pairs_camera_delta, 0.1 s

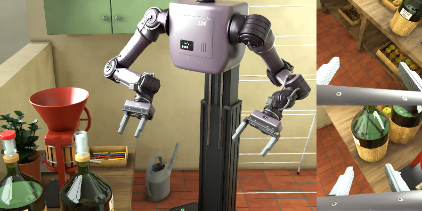R -105 98 1538, -35 85 -39, -88 -16 44, 59. L 313 135 1452, -62 75 -22, -68 -39 62, 110. Base. Camera 940, -1 -94 -35

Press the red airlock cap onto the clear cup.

R: position x=+12 y=+14 z=+50 rotation rx=+0.8 ry=-2.1 rz=-1.5 | L: position x=+0 y=+0 z=+0 rotation rx=-0.1 ry=+0.0 rz=-0.1 | base forward=+0 left=+0 turn_left=+0.0
